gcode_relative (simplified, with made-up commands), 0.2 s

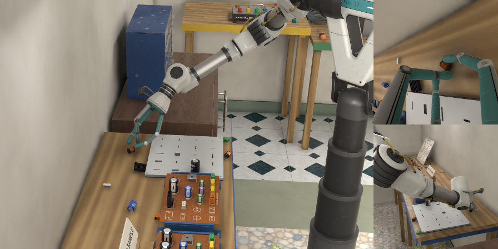R 398 -617 33, 75 -1 -66, -66 0 -75, 37, tips 0 30 179, 19 11 199, -19 11 200. Base. Camera 1498 844 1033, -61 -65 -45, -74 67 2

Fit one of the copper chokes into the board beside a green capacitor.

G91 G1 X-0.4 Y-0.5 Z-3.3 A0.1 B0.2 C-0.2 S36.7
